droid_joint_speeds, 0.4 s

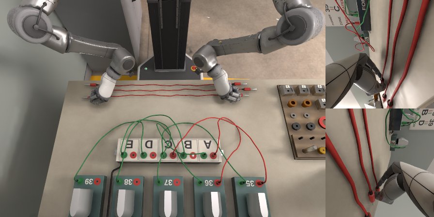R joints 63 43 -130 115 17 -108 102, 468 -347 12, 0 -82 -57, 100 0 0, 8, tips 16 33 134, 16 68 135, 7 47 80, -11 44 71. L joints 64 37 -129 116 22 -112 105, 460 302 12, 0 82 -57, -100 0 -1, 8, tips 16 -33 134, 16 -68 136, 7 -47 80, -11 -43 71. Torso joints 830. Base. Camera 888 8 844, -40 -4 -92, -1 100 -4

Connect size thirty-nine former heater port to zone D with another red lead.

[0.00, 0.00, 0.00, 0.00, 0.00, 0.01, -0.01, 0.95, 0.001, 0.008, 0.001, 0.000, -0.008, 0.000, 0.000, 0.000, 0.000, 0.000, 0.000, 0.000, 0.02, -0.01, -0.02, -0.01, 0.02, 0.02, 0.02, 0.95, 0.000, -0.007, 0.000, 0.000, 0.010, 0.000, 0.000, 0.000, 0.000, 0.000, 0.000, 0.000, -0.001, 0.000, 0.000, 0.000]
